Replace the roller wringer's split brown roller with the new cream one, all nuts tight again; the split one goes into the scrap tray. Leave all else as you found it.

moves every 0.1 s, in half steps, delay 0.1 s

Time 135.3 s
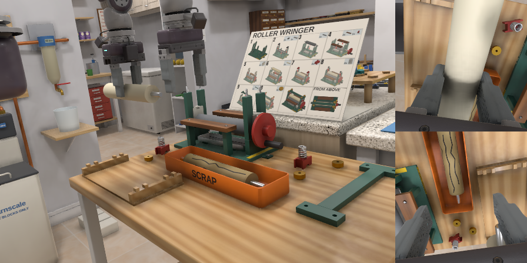C515 R490521442501600501425501434080e463418397 L456524473500600500575500566042e415420444

R471456511 L515462535
R486480503 L507482513
hold
hold
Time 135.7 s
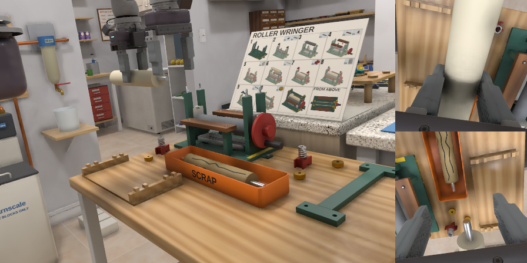C515 R487517443501600500425501434080e461415396 L458522477500600500575500566042e414421445

hold
hold
hold
L498494496
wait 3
B503498500
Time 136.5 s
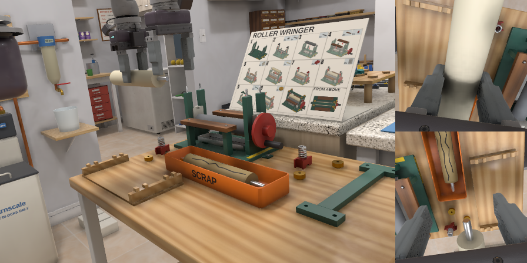C515 R488517443500600500425500434080e461415396 L458522476500600500575500566042e414420445

B510494500
B521487500
B533481500
L510498501 B542475499
